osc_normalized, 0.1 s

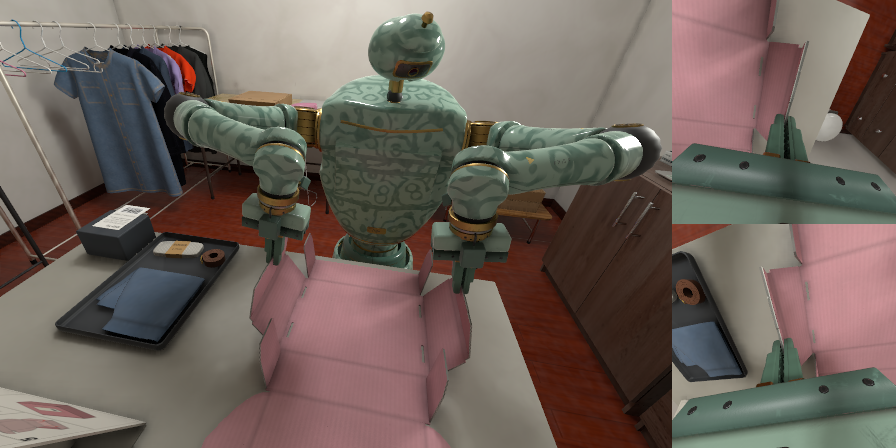R 531 -194 888, 0 -13 -99, 1 99 -13, 3. L 534 158 889, 0 13 -99, 0 99 13, 3. Base. Camera 967 -8 1266, -83 -13 -54, -17 98 4

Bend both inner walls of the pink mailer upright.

[0.003, -0.056, -0.051, 0.008, 0.005, -0.001, 1.00, -0.001, 0.058, -0.051, -0.006, 0.001, 0.000, 1.00, 0.000, 0.000, 0.000]
